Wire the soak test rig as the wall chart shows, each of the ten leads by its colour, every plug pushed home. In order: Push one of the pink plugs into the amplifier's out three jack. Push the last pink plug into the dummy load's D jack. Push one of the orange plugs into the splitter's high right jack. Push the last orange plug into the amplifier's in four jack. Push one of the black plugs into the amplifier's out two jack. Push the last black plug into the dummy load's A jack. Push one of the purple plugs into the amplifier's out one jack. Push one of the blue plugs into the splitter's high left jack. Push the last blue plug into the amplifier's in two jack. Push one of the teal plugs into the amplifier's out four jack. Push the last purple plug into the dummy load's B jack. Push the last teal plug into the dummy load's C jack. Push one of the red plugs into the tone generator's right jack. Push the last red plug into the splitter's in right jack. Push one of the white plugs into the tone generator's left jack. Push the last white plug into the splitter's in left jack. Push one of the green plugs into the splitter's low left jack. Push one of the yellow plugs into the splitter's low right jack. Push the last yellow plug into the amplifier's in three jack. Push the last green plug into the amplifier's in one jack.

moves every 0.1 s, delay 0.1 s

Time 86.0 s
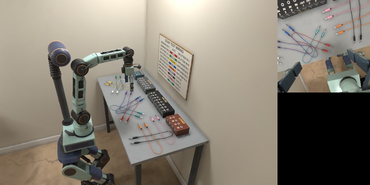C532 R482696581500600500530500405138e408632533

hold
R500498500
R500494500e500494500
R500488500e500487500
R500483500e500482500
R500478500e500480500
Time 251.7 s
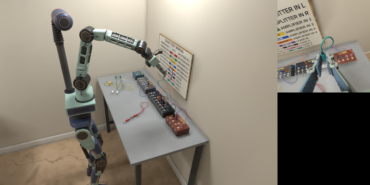C532 R552664572563573524534502406014e425594569

R556509471505500485500
R558510474504500489500
R558513478502500494500
R554524481501500497500
R546536483
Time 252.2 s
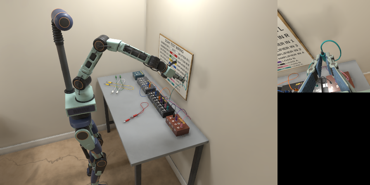C532 R579669557575560529535501406014e445605560

R532549488501501498500
R517559493
R503563497
R493564498
R483560496
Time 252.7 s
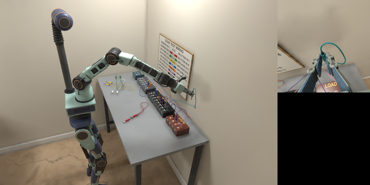C532 R593700550577558528534501406014e461624547

R474557492
R465549487
R461543486
R470540490
R485539495
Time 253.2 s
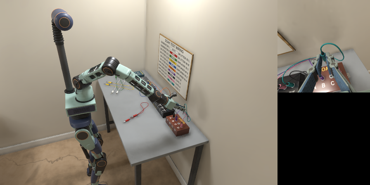C532 R576727544577558528534501406014e455632524

R494535499
R498525500
R500512500
R500504500
hold
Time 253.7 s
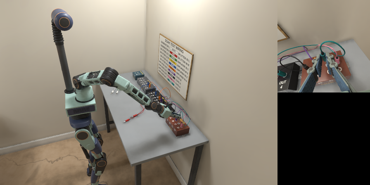C532 R574740544576558529535501406014e456641519

hold
R499503500
R499507500
R499510500
R500511499
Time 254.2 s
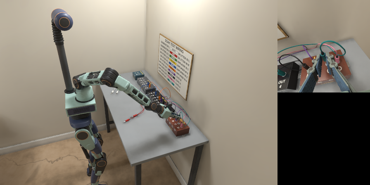C532 R574743544576558529535501406014e456642518

R500513500
R499515500
R499515501e507506504
R499518501e510505509
R499519501
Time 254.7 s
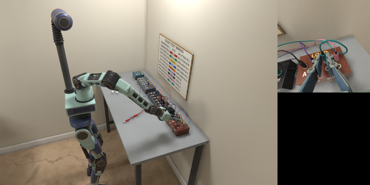C532 R574749543577557529535501406014e459646519

R499521501
R499519501
R498515501
R498516501
hold
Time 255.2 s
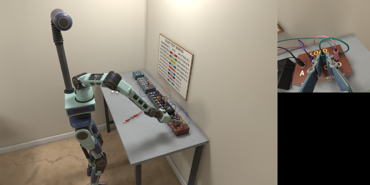C532 R574751543578555529535501406014e461648520

hold
R499509501
R499503501499500504516
R500502501
hold
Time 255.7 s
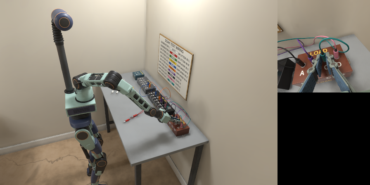C532 R574752544576558529535501406020e460647520

hold
R498497500
R489489496
R479479492499500501500e482475495
R470472491497499505500
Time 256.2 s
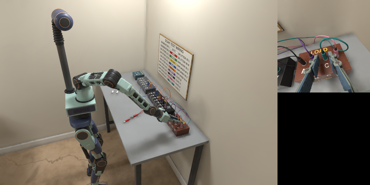C532 R569747542576559528534501406030e457641519

R466472495494497511503
R461476500491497516500e492442551
R456480505489497519500
R454484511489496521500
R452491515488496522500
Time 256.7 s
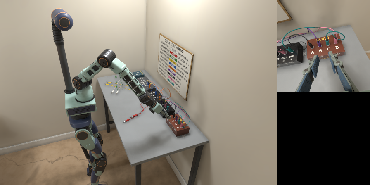C532 R550735542558578522539497408033e451619537

R453499519488497523500
R454504524487497523500
R455506525487496523500
R455507525487496522500
R455507525487496522500
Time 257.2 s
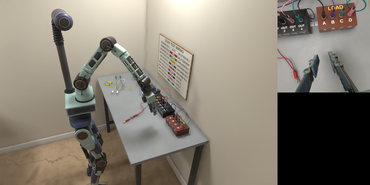C532 R523736556517598503549495413033e450607577

R456507526487497522500
R457508525487497522500e504512545
R457509525487496522500e506516543
R457511525487496522500e507520540
R458514525488496522500e510525538
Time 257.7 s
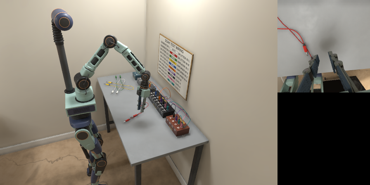C532 R499740570479596481556496417033e451613600

R463521523488496521500
R470526519489497519500
R482528511493498513500
R493527505497499506500
R497518501
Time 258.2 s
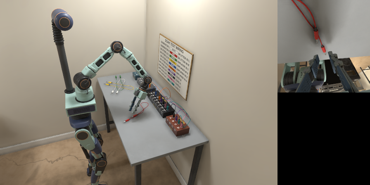C532 R486753578455582465561500421033e460630614

hold
hold
hold
R493507493
R485515486500499501500
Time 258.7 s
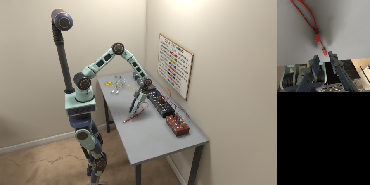C532 R485756577455582465561500421033e461631614

R484522486
R488525490500499500500
R494522494
R497517497
R499510499
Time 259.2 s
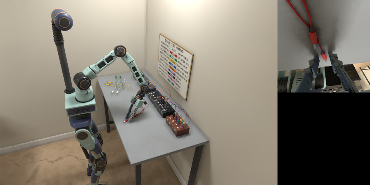C532 R479767572454581464562500421033e464637613

hold
R500505500501500500490
R500505500501500500490
R500505500500500499490
R498505502500500500490
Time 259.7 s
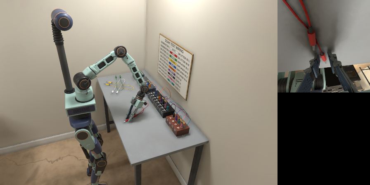C532 R479767572455582464562500421023e464637614

R499505502501500500490
R500504501501500500490
R500504500501500500492
R500504500501500500493
R500504500500500499493
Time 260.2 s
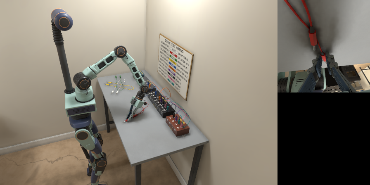C532 R479767572454582464562500421014e464637613

hold
hold
R500504500501500500500
hold
hold
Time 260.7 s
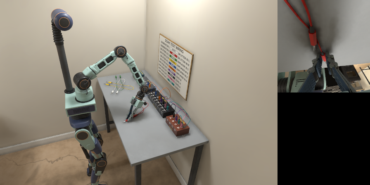C532 R479767572454582464562500421014e464637613

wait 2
R500488501
R501470501
R502452501e478466497
R504442504501501499500e472462494
R507438507502502496500e468458488
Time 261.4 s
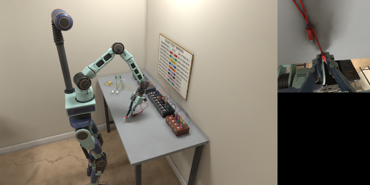C532 R480752573456583465562500421014e455623611

R509435508504503494500e464457483
R511436509505503494500
R514436511505503493500
R515436513504504493500
R515436513504504493500
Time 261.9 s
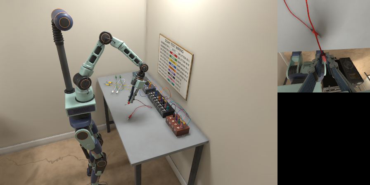C532 R486717578466591475558499418014e435603600

R515437514505503493500
R515437513505503493500
R514437512505503493500
R512436511505504493500
R510435509505504493500
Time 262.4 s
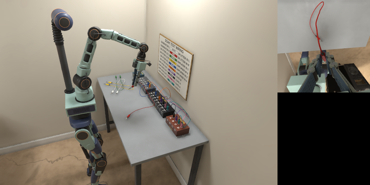C532 R494683585478596485552498415014e422594590

R508435507505503493500
R506434505505503492500
R503434504505504492500
R500433503505504493500
R498434504505503493500
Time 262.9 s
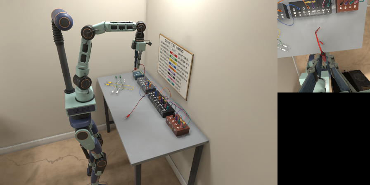C532 R497647588493600495547499411014e415591584

R493437512504502495500
R486443522502501497500
R478461538501501499500
R471479550
R467496555
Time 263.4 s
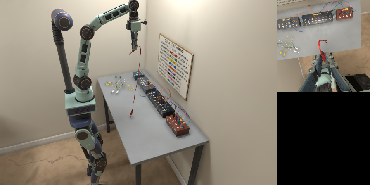C532 R490619600500600500544500410014e413591585

R467509556
R470519556
R474523556
R481527556
R486532556
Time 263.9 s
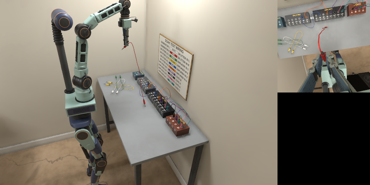C532 R475625628500600499544499410014e407590585

R493537555502500498500e498503517
R499539552504500495500
R504541549506499491500
R509544547507500489500
R512545546507500488500
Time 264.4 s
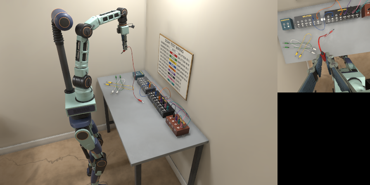C532 R473648660509600504544500410014e406592594

R513545547507500488500
R513545546507500487500
R513546546507500487500
R513546546507499488500
R513546546507499488500
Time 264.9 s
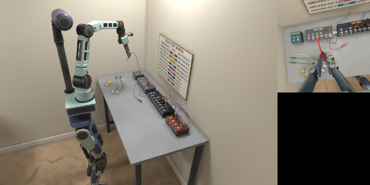C532 R479673685530594515544500410014e407595606

R513547546507500487500e496516536
R513546546507500487500e494520541
R513545546507500488500e493525543
R514544547507500488500
R515543548507499488500
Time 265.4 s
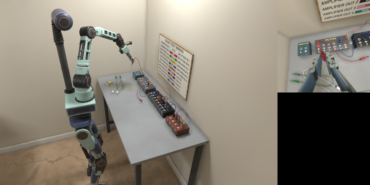C532 R486699710550583524543500410014e404608629

R515542549507499487500
R515540551507500487500
R515536553506500487500
R515534554506499487500
R515532552506499488500
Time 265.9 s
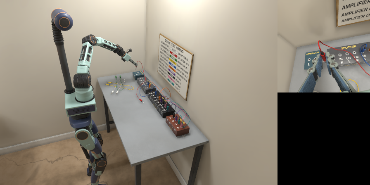C532 R494721738567568532543500410014e399639654

R511533542505499492500
R508534530503499495500
R506530515502499497500
R503523505
R502512501
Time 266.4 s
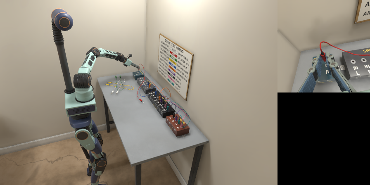C532 R498738754573558536544500410014e401663662

R501504500
hold
hold
hold
R500502501
R500506501
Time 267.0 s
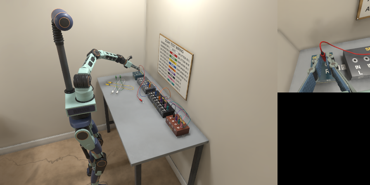C532 R498740754573558536544500410014e401664663

R500509501
R500511500
R499513500
R499515500
R499515500
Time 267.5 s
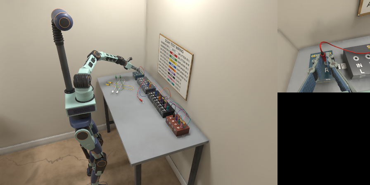C532 R498746754573558536544500410014e401670663

R499518500
R500518500
R499521500
R499522500
R499516500
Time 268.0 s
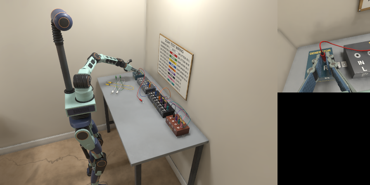C532 R498751754574557537544500410014e401675664

R499516500
hold
hold
R499509500
R500503501499500503516
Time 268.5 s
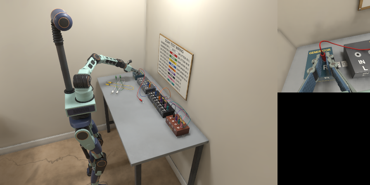C532 R498751754574556537544500410014e401675664

R500502501
R500499501
hold
R498497499
R490490495
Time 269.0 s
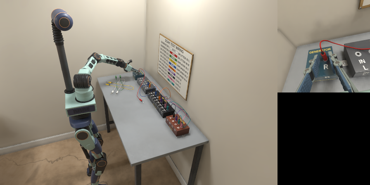C532 R498751755573558536544501410030e401673664

R481480490499499500500
R477473484495496501500
R478473479489493503503
R481475470483489505500
R484478460479485506500
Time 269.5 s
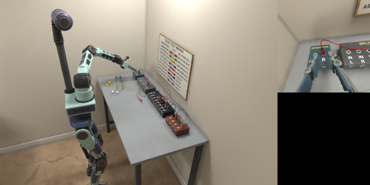C532 R487738745567566535554490416033e394648659

R491484449475482508500
R500492442472480508500
R508498440472479509500
R512503439472479509500
R514505439472479509500
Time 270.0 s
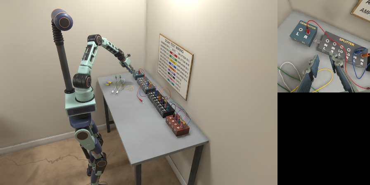C532 R486734714545587518582467453033e417622640

R514507439471479509500
R514507440471479509500
R515508439471479509500
R515508440471479509500
R514509441471479508500
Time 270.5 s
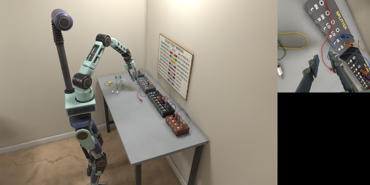C532 R493738681529594484596472508033e434621632

R513512444472480508500
R512516447473481508500
R509521459478484506500
R506525471482488504500
R503527484488492503500
